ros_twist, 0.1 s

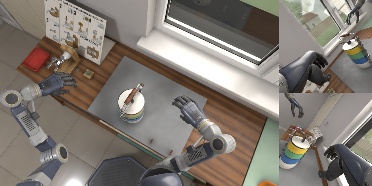R 351 -370 309, 42 18 -89, 82 34 46, 52, tips 15 13 124, 21 80 126, 3 80 125, -13 81 122, -28 83 109. L 532 84 306, 17 -42 -89, -35 82 -45, 29, tips 15 -25 124, 21 -69 126, 4 -69 125, -12 -70 121, -27 -71 109. Base. Camera 155 -157 1175, 33 -7 -94, -17 -99 1

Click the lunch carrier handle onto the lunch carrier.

finished: true
